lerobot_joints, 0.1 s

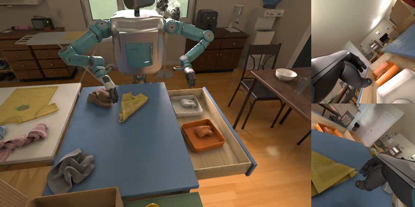R joints 67 51 -60 107 50 -56 30, 583 -197 219, 16 7 -98, 89 41 17, 24, tips 15 27 125, 21 67 125, 4 67 125. L joints 17 77 -54 134 -43 -58 107, 464 307 184, 66 0 -75, -75 0 -66, 32, tips 16 -23 125, 21 -70 126, 4 -70 125. Torso joints 250. Base. Camera 1348 -100 785, -76 14 -63, 18 98 1
{"right_j1.pos": 66.6, "right_j2.pos": 51.2, "right_j3.pos": -60.1, "right_j4.pos": 107.4, "right_j5.pos": 49.5, "right_j6.pos": -56.0, "right_j7.pos": 29.9, "right_grip.pos": 25, "right_thumb_x.pos": 15.1, "right_thumb_y.pos": 27.2, "right_thumb_z.pos": 124.5, "right_index_x.pos": 20.7, "right_index_y.pos": 66.6, "right_index_z.pos": 125.3, "right_middle_x.pos": 4.1, "right_middle_y.pos": 66.6, "right_middle_z.pos": 124.8, "left_j1.pos": 17.1, "left_j2.pos": 76.8, "left_j3.pos": -53.6, "left_j4.pos": 134.0, "left_j5.pos": -43.3, "left_j6.pos": -58.0, "left_j7.pos": 107.0, "left_grip.pos": 34, "left_thumb_x.pos": 15.5, "left_thumb_y.pos": -22.9, "left_thumb_z.pos": 124.5, "left_index_x.pos": 21.2, "left_index_y.pos": -70.4, "left_index_z.pos": 125.6, "left_middle_x.pos": 4.2, "left_middle_y.pos": -70.5, "left_middle_z.pos": 125.5, "t1.pos": 250.2, "forward.pos": 0.0, "left.pos": 0.0, "turn_left.pos": 0.0}

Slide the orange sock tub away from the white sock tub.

{"right_j1.pos": 65.7, "right_j2.pos": 53.3, "right_j3.pos": -59.6, "right_j4.pos": 111.1, "right_j5.pos": 49.0, "right_j6.pos": -57.4, "right_j7.pos": 32.1, "right_grip.pos": 25, "right_thumb_x.pos": 14.8, "right_thumb_y.pos": 26.7, "right_thumb_z.pos": 124.8, "right_index_x.pos": 20.6, "right_index_y.pos": 66.8, "right_index_z.pos": 125.4, "right_middle_x.pos": 4.1, "right_middle_y.pos": 67.1, "right_middle_z.pos": 125.0, "left_j1.pos": 23.3, "left_j2.pos": 72.9, "left_j3.pos": -52.0, "left_j4.pos": 130.5, "left_j5.pos": -30.7, "left_j6.pos": -54.3, "left_j7.pos": 98.3, "left_grip.pos": 31, "left_thumb_x.pos": 15.5, "left_thumb_y.pos": -24.3, "left_thumb_z.pos": 124.5, "left_index_x.pos": 21.2, "left_index_y.pos": -69.2, "left_index_z.pos": 125.5, "left_middle_x.pos": 4.6, "left_middle_y.pos": -69.5, "left_middle_z.pos": 125.0, "t1.pos": 250.2, "forward.pos": 0.1, "left.pos": -0.1, "turn_left.pos": 0.0}
